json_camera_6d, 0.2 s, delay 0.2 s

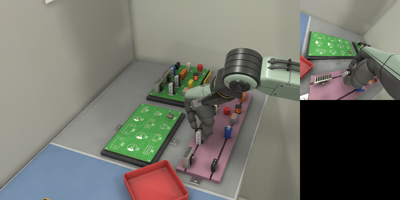R 131 77 849, 7 83 55, -40 -49 78, 19, tips 20 29 148, 20 83 150, 8 53 90, -13 48 80. Base. Camera 603, -7 -83 -56
{"arm": {"position": [0.131, 0.077, 0.849], "rotation": [-0.915, 0.273, -0.297, -0.397, -0.487, 0.778], "gripper": 0.019, "thumb": [0.020, 0.029, 0.148], "index": [0.020, 0.083, 0.150], "middle": [0.008, 0.053, 0.090], "ring": [-0.013, 0.048, 0.080]}, "base": [0.000, 0.000, 0.000]}

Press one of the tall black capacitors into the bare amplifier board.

{"arm": {"position": [0.131, 0.077, 0.849], "rotation": [-0.916, 0.272, -0.297, -0.397, -0.488, 0.777], "gripper": 0.014, "thumb": [0.020, 0.033, 0.148], "index": [0.020, 0.079, 0.150], "middle": [0.008, 0.053, 0.089], "ring": [-0.013, 0.049, 0.080]}, "base": [0.000, 0.000, 0.000]}
